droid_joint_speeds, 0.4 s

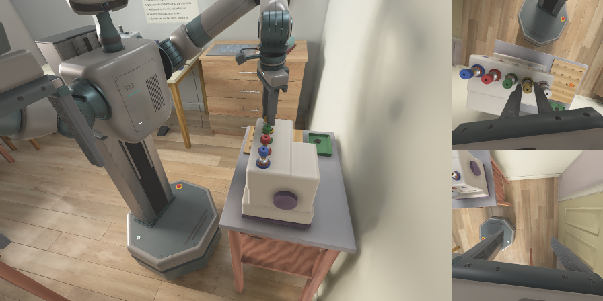R joints -3 123 30 107 -50 102 -149, 405 -447 472, 0 0 -100, 0 -100 0, 128. L joints 125 23 -113 104 -61 77 107, 548 77 297, 0 1 -100, -58 81 1, 32. Torso joints 625. Base. Camera 710 -507 693, -37 66 -66, 90 43 -7

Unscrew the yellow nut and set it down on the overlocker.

[0.00, 0.00, 0.00, 0.00, 0.00, 0.00, 0.00, 0.00, -0.22, 0.07, 0.30, 0.01, -0.17, 0.22, -1.83, 0.75, 0.001, 0.000, 0.000, 0.000]
